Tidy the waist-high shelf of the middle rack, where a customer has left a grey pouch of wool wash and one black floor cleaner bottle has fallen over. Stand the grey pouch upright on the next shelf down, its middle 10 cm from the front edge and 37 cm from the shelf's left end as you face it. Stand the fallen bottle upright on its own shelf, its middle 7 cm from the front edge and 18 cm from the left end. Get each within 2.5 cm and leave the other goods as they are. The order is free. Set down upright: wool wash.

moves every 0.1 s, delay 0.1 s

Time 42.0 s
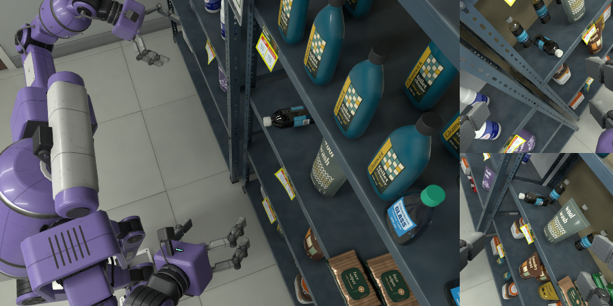C561 R487701318543550576589463474128e450740224 L450706461582556495474531409128e335723478

hold
R508504503501499501500
R521509507502498503500
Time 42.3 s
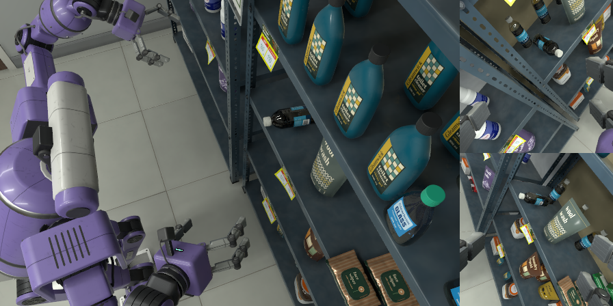C561 R488701318542549576589463474128e450740224 L450706461582556495474531409128e335723478

R534516511504497504500
R542521514505497505500
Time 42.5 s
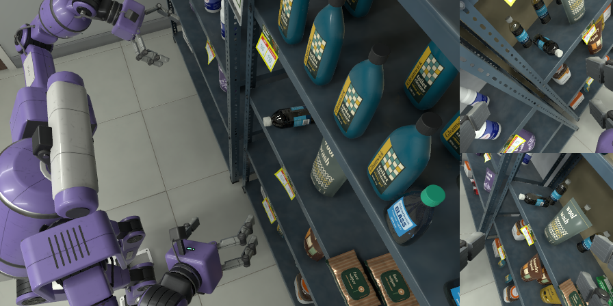C561 R494704320539549578591467475128e450740225 L450706461582556496474531409128e335723478

R545524516506497505500
R546525516506497505500
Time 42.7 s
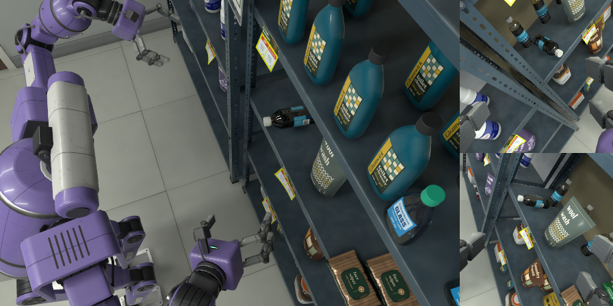C561 R503709324535548581593472477128e451742225 L450706461582556496474531409128e335723478

R546526516506498505500
R545526516506498504500
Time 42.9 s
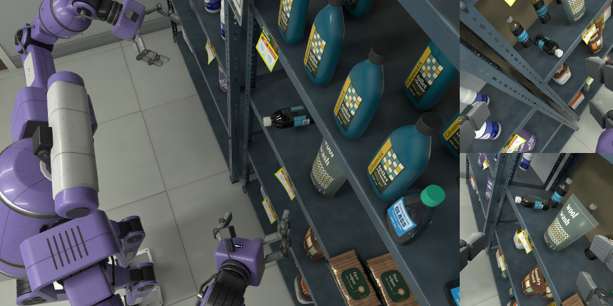C561 R513715328530546584595477478128e453742227 L450706461582556496474531409128e335723478

R544527516506499504500
R544528517506500504500
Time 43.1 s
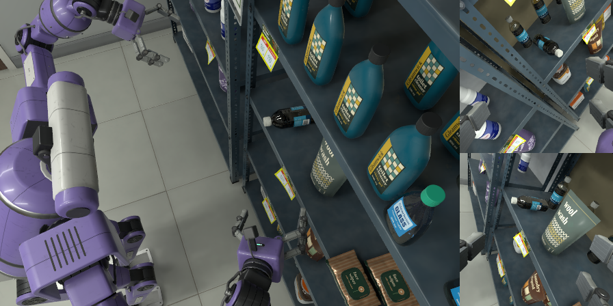C561 R523721331527543586596481479128e457743229 L450706461582556496474531409128e335723478

R544528517505500504500
R544528518505500504500
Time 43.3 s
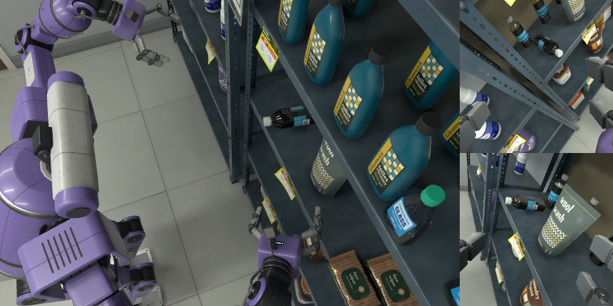C561 R533727335525540588597485480128e461745233 L450706461582556496474531409128e335723478

R544528519506500504500
R543528520505500504500
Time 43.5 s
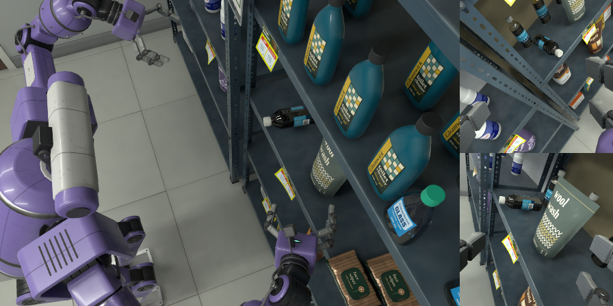C561 R542733339523538590597489480128e467748238 L450706461582556496474531409128e335723478

R543528521505501504500e524519535
R543527521505502504500e523518538
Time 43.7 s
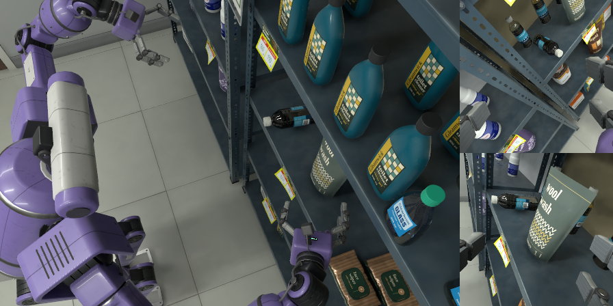C561 R552739344521535591598493480128e472752245 L450706461582557496474531409128e335723478

R537525519504501504500
R529519516502501502500
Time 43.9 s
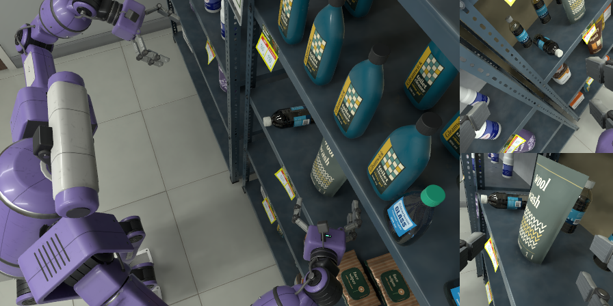C561 R561745348520532593598498480128e477756254 L450706461582556496474531409128e335723478

R517512511501502501500
R507504504
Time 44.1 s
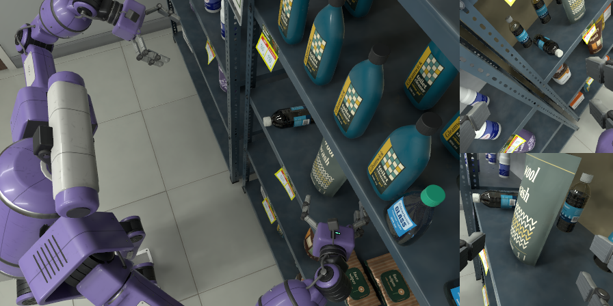C561 R566749352519531593598500480128e481757261 L451706461582556496474531409128e335723478

R501500500500501500500
hold
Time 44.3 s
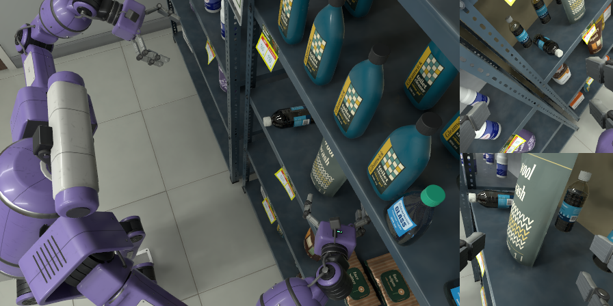C561 R567750352520531593598500479128e482758262 L450706461582556496474531409128e335723478

hold
R502501508
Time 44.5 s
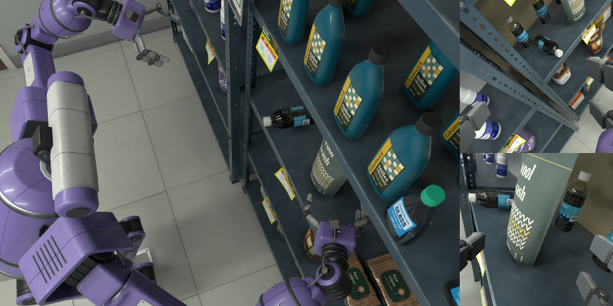C561 R567750352520531593598500479128e482758262 L450706461582556495474531409128e335723478

R503501521
R505501534
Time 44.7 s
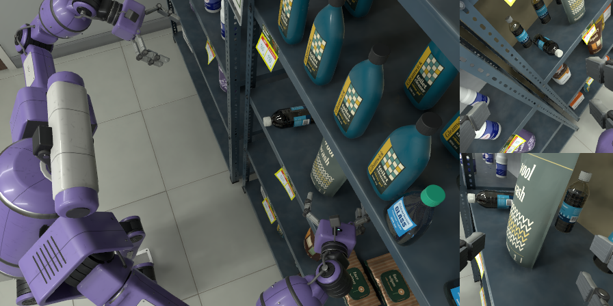C561 R568750355520531593598500479128e482758263 L450706461582556496474531409128e335723478

R506501542
R506501543
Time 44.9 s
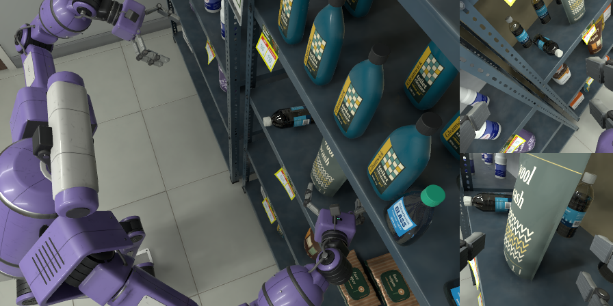C561 R569750363520531593598500479128e485758267 L450706461582556496474531409128e335723478

R505501539
R504501531
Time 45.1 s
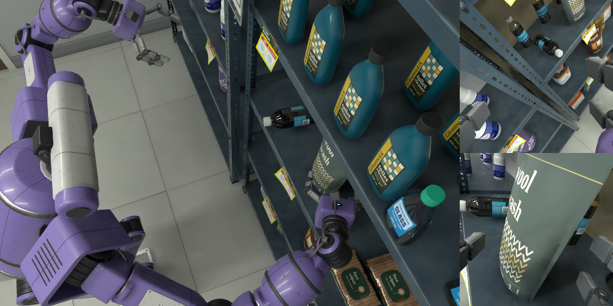C561 R570751373520531593598500479128e488757273 L450706461582556496474531409128e335723478

R503500523
R502500514
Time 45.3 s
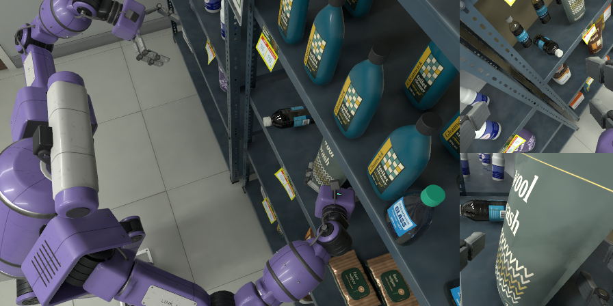C561 R571751379520531593598500479128e490757278 L450706461582556496474531409128e335723478

hold
hold
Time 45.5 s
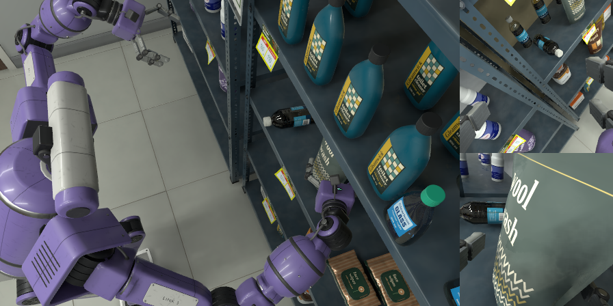C561 R571751381520531593598500479128e491757281 L450706461582556496474531409128e335723478

R500500500500500500460
R500500500500500500460
R500500500500500500460
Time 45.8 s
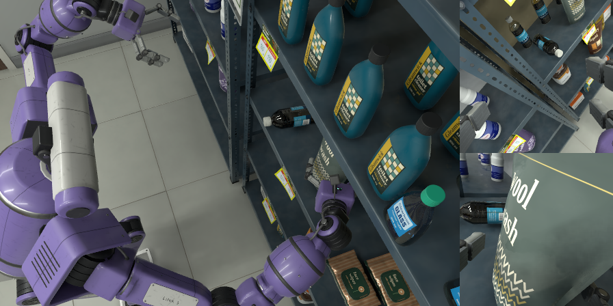C561 R571751381520531593598500479128e491757281 L450706461582556495474531409128e335723478

hold
hold
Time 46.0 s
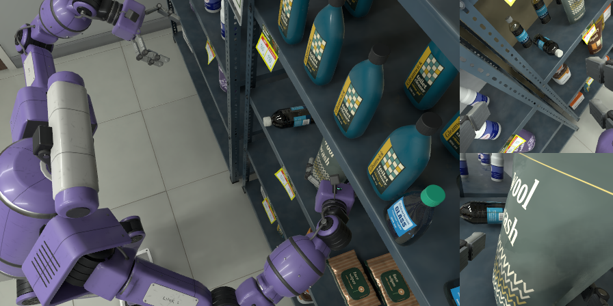C561 R571751381520531593598500479124e491757281 L450706461582556495474531409128e335723478

R500500500500500500460
R500500500500500500460
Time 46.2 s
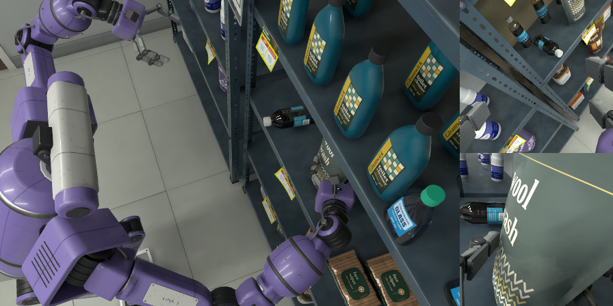C561 R571751381520531593598500479091e491757281 L450706461582556495474531409128e335723478

R500500500500500500460
R500500500500500500460
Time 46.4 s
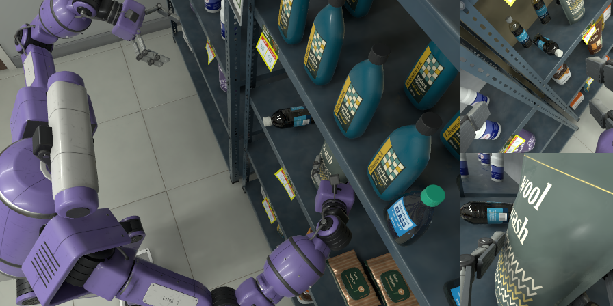C561 R571751381520531593598500479088e491757281 L450706461582556495474531409128e335723478

R500500500500500500460
R501500500500500500460
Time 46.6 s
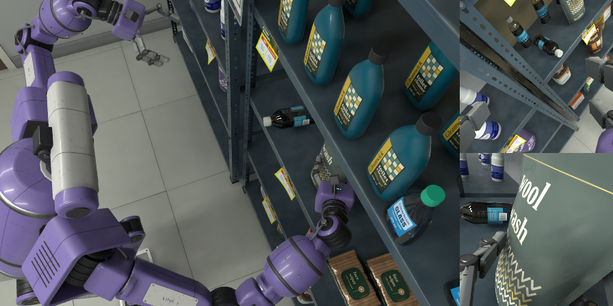C561 R571751381520531593598500479078e491757281 L450706461582556495474531409128e335723478

R501500501500500500490
R500500501500500500490
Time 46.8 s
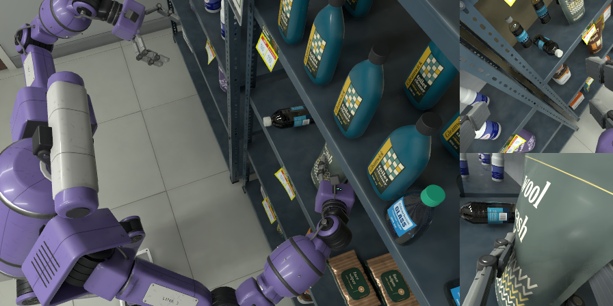C561 R571751381520531593598500479054e491757281 L450706461582556495474531409128e335723478

R499497501500500500490
R499492500501501500490
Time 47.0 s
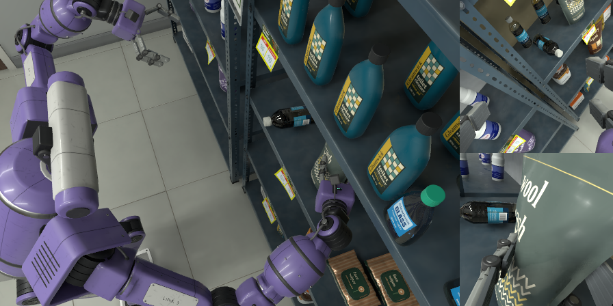C561 R571751381520531593598500479052e491757281 L450706461582556495474531409128e335723478

R497487499501501500490
R495483498501500500490
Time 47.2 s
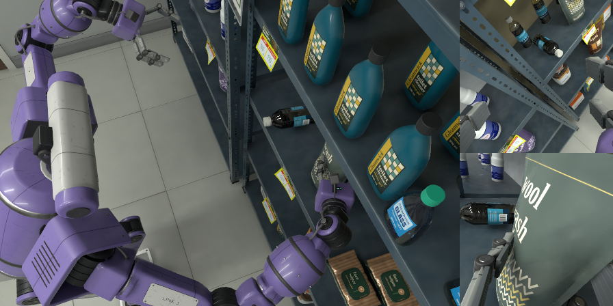C561 R571749381521531593598500478057e491756280 L450706461582556495474531409128e335723478

R495483498501500500490
R497487498501500500490
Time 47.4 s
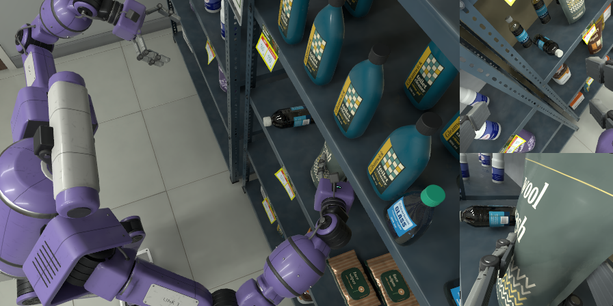C561 R570747381520531593598500479055e491756279 L451706461582556495474531409128e335723478

R498494499501500500490
R500497500501500500490
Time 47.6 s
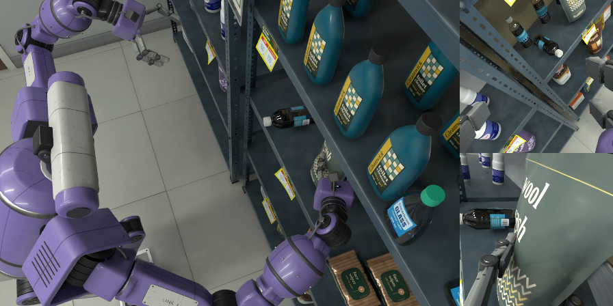C561 R569745381520531593598500478055e491755279 L450706461582556495474531409128e335723478

R500497500501500500490
R499496500501499500490
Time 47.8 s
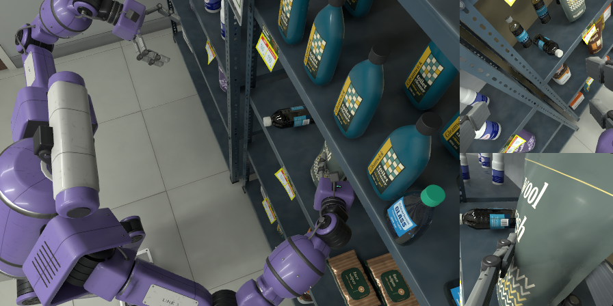C561 R569745381520531593598500478050e491755279 L451706461582556495474531409128e335723478

R499497499501500500490
R499498499500500500490
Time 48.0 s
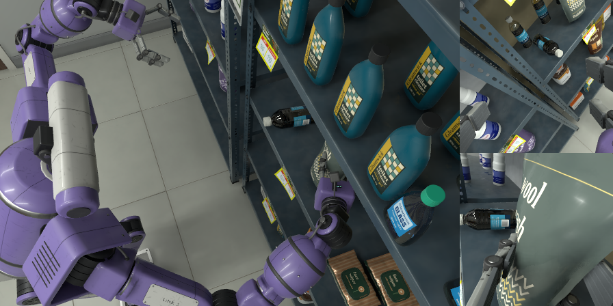C561 R569745381520531593598500479047e491755279 L451706461582556495474531409128e335723478

R499498499500500500490
R499497500501500500490
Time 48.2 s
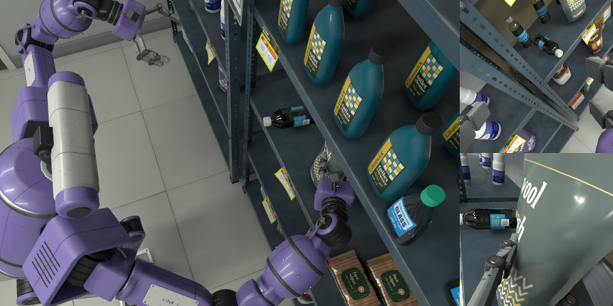C561 R569745381520531593598500479045e491755279 L451706461582556495474531409128e335723478

R499497500501500500490
R499497500501500500490
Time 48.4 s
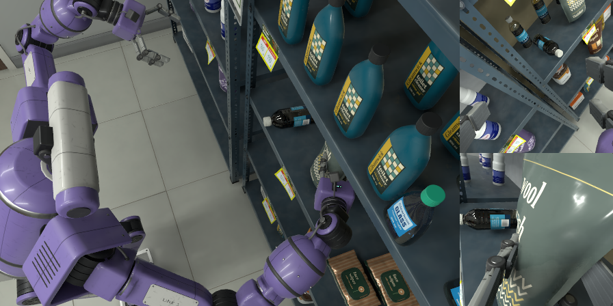C561 R569745381520531593598501479043e491755279 L451706461582556495474531409128e335723478

R499497499500500500490
R499498499500500500490
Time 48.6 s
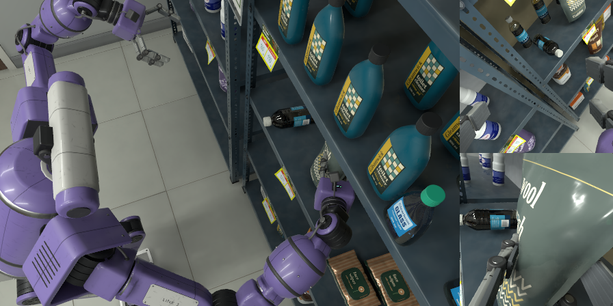C561 R569745381520531593598501479042e491755279 L451706461582556495474531409128e335723478

hold
hold
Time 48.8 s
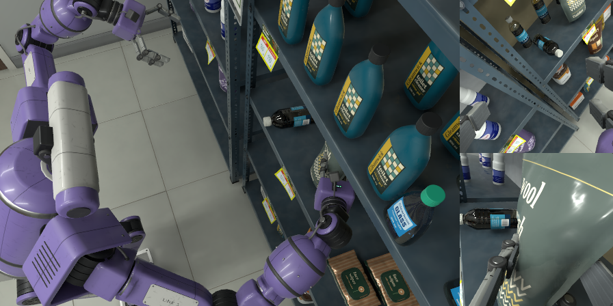C561 R569745381520531593598500479041e491754279 L451706461582556495474531409128e335723478

R487494492
R473490484501499499500e487507476
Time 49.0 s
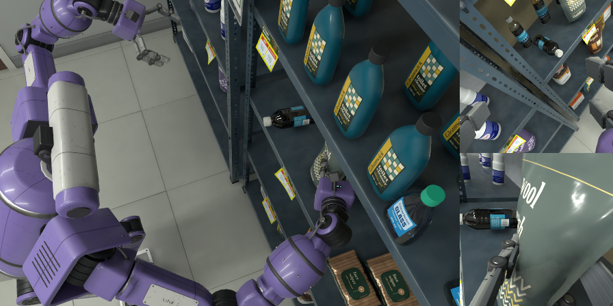C561 R569745380520531593598500479041e491754279 L451706461582556495474531409128e335723478

R462487476e482507467
R456487474
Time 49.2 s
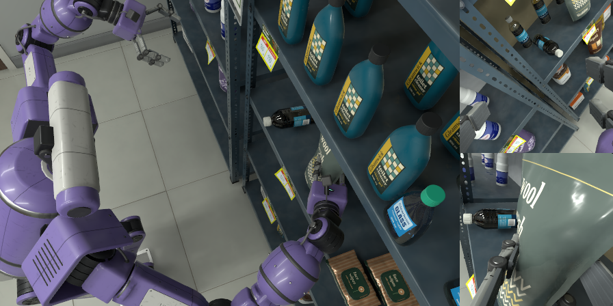C561 R562743376520531593598499479041e488756273 L451706461582556495473531409128e335723478

R453490474
R452494476
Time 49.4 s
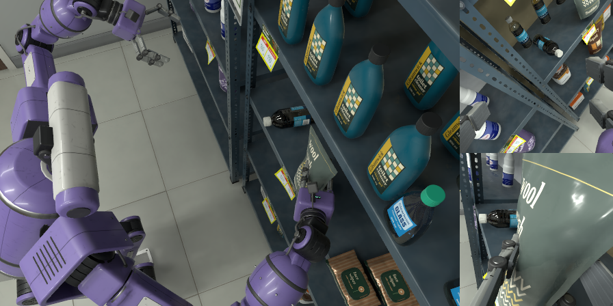C561 R552741370521531593598499478041e484757264 L451706461582556495473531409128e335723478

R453505480
R456517485501501501500
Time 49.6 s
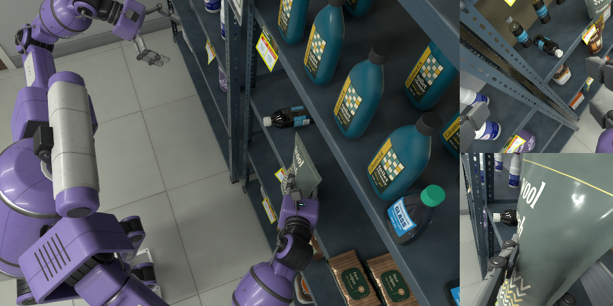C561 R542740365521531593598499479040e478757255 L451706461582556495473531409128e335723478

R466532493501502501500
R476542501500502500500e473524492
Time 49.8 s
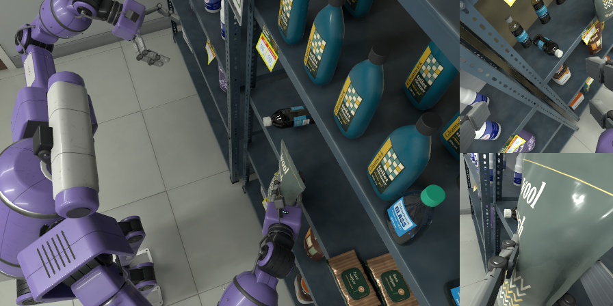C561 R533746362522531593597500477040e470759248 L450706461582556495473531409128e335723478

R484549506500502500500
R488550507501503500500
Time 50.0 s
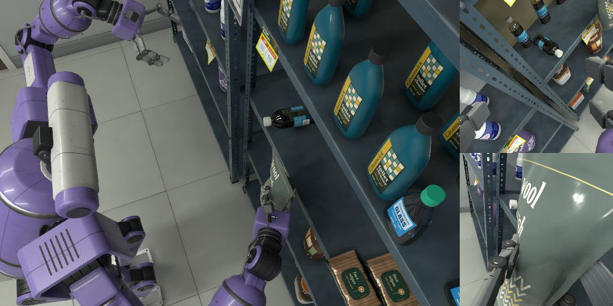C561 R528756363524531592597499475040e464764245 L450706461582556495474531409128e335723478

R490550507501504501500
R491549508500504501500
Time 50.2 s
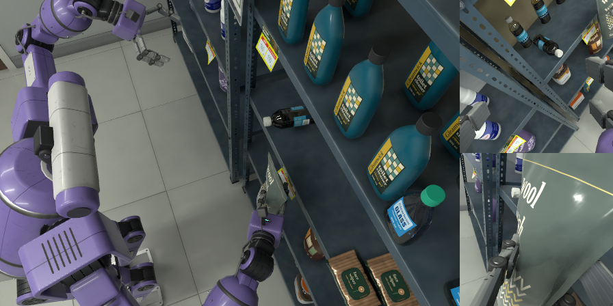C561 R526768365526530592596500473040e459770246 L451706461582556495473531409128e335723478

R492550509500504500500
R494550510500504500500
